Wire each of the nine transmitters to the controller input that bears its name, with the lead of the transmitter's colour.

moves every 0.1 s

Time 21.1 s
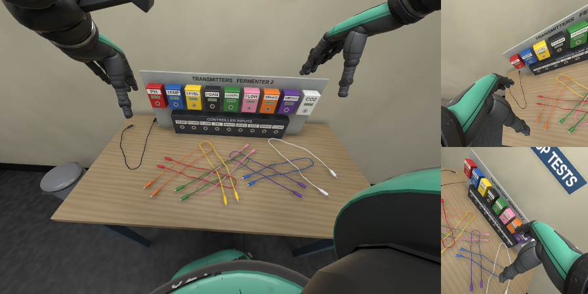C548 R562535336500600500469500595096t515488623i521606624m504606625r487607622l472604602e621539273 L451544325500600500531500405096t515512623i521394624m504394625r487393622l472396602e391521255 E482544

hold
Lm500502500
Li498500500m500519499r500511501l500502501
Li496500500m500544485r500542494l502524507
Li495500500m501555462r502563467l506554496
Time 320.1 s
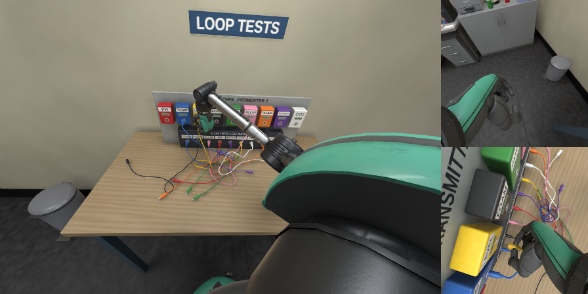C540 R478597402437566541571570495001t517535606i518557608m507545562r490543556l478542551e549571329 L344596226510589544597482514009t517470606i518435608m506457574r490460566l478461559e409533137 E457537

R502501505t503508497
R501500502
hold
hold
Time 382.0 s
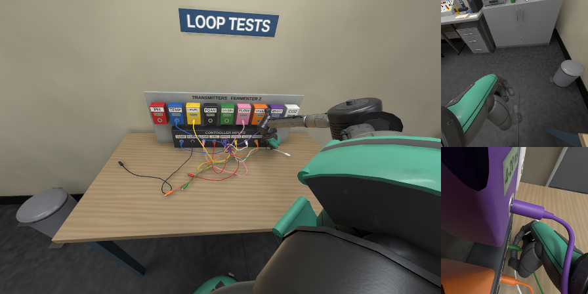C540 R574629415485587546598520493002t516534607i519556608m507545563r490543556l478542551e582541325 L359596233496589545589483543010t518471606i518435608m506456574r490459566l478461560e405530142 E459537

R500499496i500495497
Ri500496497
Rr500500501l500500501
Rt500503498i501496498m500500501
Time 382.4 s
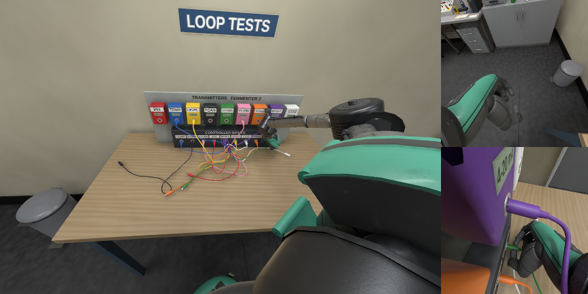C540 R574629415485587546598520493002t517533607i519556607m507545563r490543556l478542551e583541325 L359596233496589545589483543010t518471606i518435608m506456574r490459566l478461560e405530142 E459537

Rr500499501l501499501
R501500499t499503498m500500502r500499501l501499501
Rt499502499i500498499m500500501
Rt500501500i500499500m500500499r500501500l500501500
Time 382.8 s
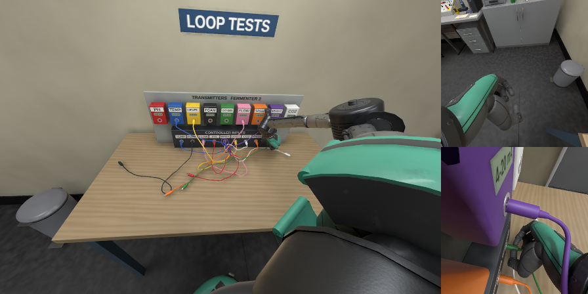C540 R574629414485587546598520493002t517533607i519556608m507545564r490542557l478541552e583541325 L359596233496589545589483543010t518471606i518435608m506456574r490459566l478461560e405530142 E459537

Rt500499500i500501500m500500499r500501499
Rt500498500
Rt500498500i500502499
Rt500497500i500503499
Rt500495500i499507500m500500502r500499501l500499501
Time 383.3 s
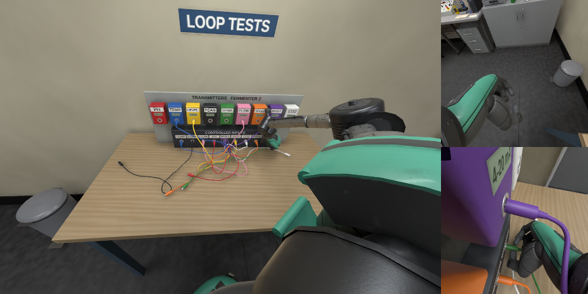C540 R574629414486587546598520493006t517531607i519558607m507545563r490543557l478542552e583541325 L359596233496589545589483543010t518471606i518435608m506456574r490459566l478461560e405530142 E459537

Rt500497499m500499505r500498503l500498503
Rt500500499m500500506r500499503l500499502
Rm500500506r500499507l501498503
R500499498m500500505l501498503
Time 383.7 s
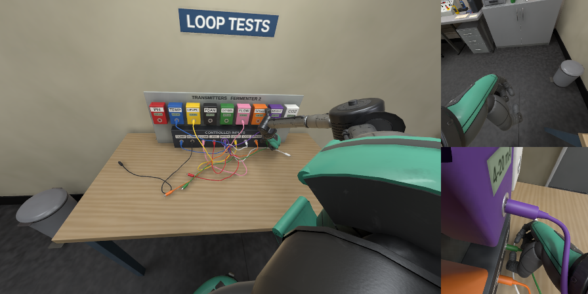C540 R574629414486587546598520493011t517528606i518564608m507544570r490541561l478540555e583541325 L359596233496589545589483543010t518471606i518435608m506456574r490459566l478461560e405530142 E459537

R501494490m500499504r500499505l501499503
R501488479t500499500i500502500
R502481466l500500502
R502477456500499500500
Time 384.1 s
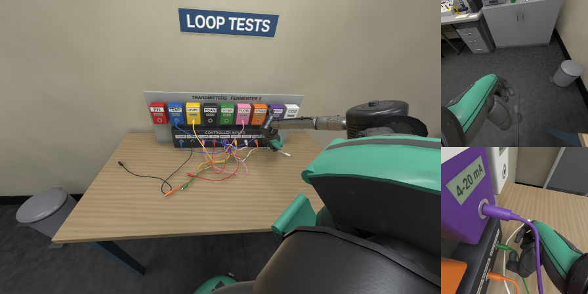C540 R575626408486587546598520493011t517528606i518565608m507543574r490540566l479539557e591539318 L359596233496589545589483543010t518471606i518435608m506456574r490459566l478461560e405530142 E459537

R501474452500494500500l500500502
R498474452500489500500
R495476457501484499500
R492480464501482499500
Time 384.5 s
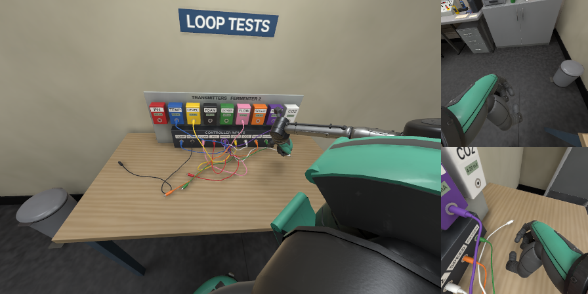C540 R574614387480587545598519507012t517528606i518566608m507543574r490540566l479539560e606539300 L359596233496589545589483543010t518471606i518435608m506456574r490459566l478461560e405530142 E459537

R490484471501481499500
R488487476500480499500
R487489480500480499500
R486491483501481499500e508499476
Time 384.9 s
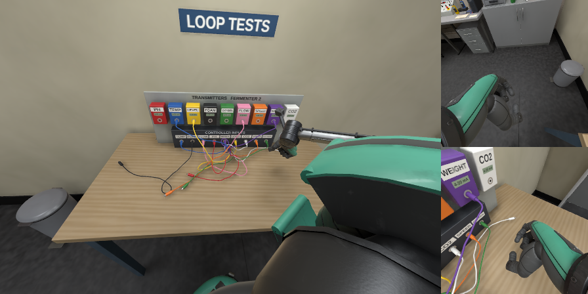C540 R569608376470587538593517534012t517528606i518566608m507543574r490540566l479539560e613537287 L359596233496589545589483543010t518471606i518435608m506456574r490459566l478461560e405530142 E459537

R486493485501481499500
R485494487501481499500
R483495489501481499500
R482496490502481500500
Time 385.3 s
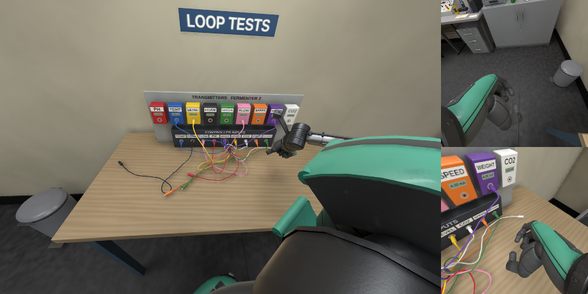C540 R562606370462588530580514558012t517528606i518566608m507543574r490540566l479539560e615535280 L359596233496589545589483543010t518471606i518435608m506456574r490459566l478461560e405530142 E459537

R482497491502481500500
R482498492501481500500
R480499492501481499500
R479499493502481500500
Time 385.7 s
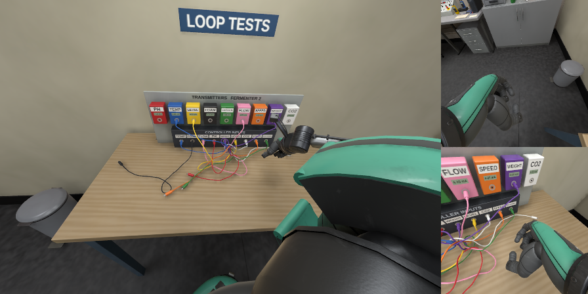C540 R554605366456588520561513578012t517528606i518566608m507543574r490540566l479539560e615533277 L359596233496589545589483543010t518471606i518435608m506456574r490459566l478461560e405530142 E459537

R479500494502481500500e500497500
R479501494501481500500e500498502
R477501494501480500500
R476501494502481500500
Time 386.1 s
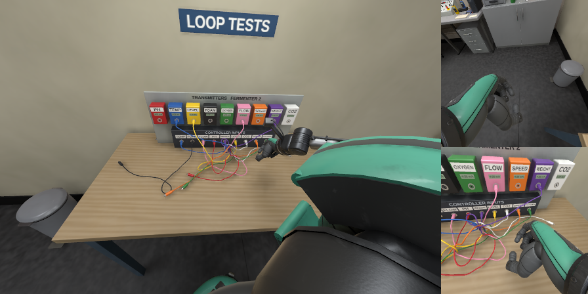C540 R545605363452587509537511592012t517528606i518566608m507543574r490540566l479539560e615532278 L359596233496589545589483543010t518471606i518435608m506456574r490459566l478461560e405530142 E459537

R476502495502481501500
R475503495502481501500
R475504495501481500500
R474504495501481500500
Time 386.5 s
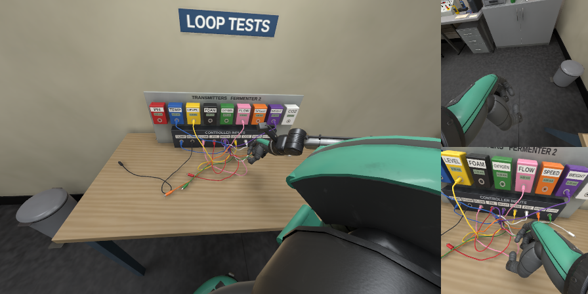C540 R534607360451587498510508599012t517528606i518566608m507543574r490540566l479539560e613530284 L359596233496589545589483543010t518471606i518435608m506456574r490459566l478461560e405530142 E459537

R473505495502481501500
R473505495502481501500
R472506494501481501500
R471506495501481501500
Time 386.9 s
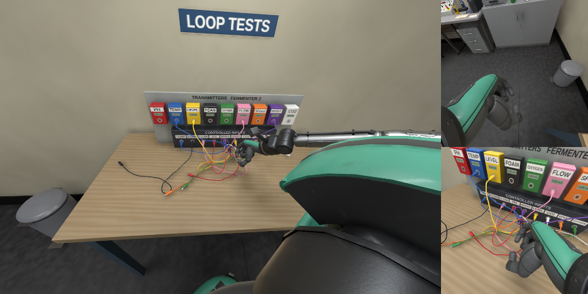C540 R523609358453587486482506598012t517528606i518566608m507543574r490540566l479539560e610528293 L359596233496589545589483543010t518471606i518435608m506456574r490459566l478461560e405530142 E459537

R470507494502481501500
R469507494502481501500
R468508494501481501500
R467509494501481502500
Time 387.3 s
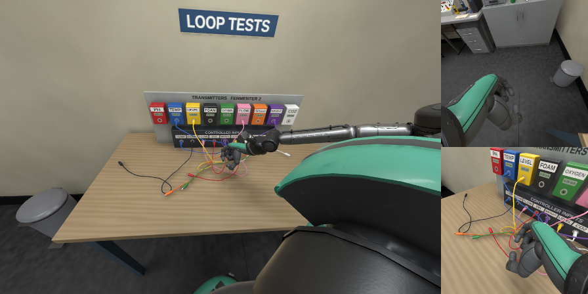C540 R509612355457587475456504590012t517528606i518566608m507543574r490540566l479539560e604531304 L359596233496589545589483543010t518471606i518435608m506456574r490459566l478461560e405530142 E459537

R466510493501481502500
R466511492502481501500
R464512492502481501500
R462514492501481501500
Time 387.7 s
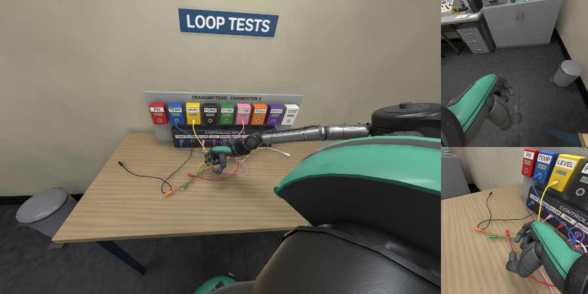C540 R495617351464586465433502574012t517528606i518566608m507543574r490540566l479539560e596538314 L359596233496589545589483543010t518471606i518435608m506456574r490459566l478461560e405530142 E459537

R459517491501482501500
R459520489501485501500
R463522490501491501500e468518520
R470521491e473513515
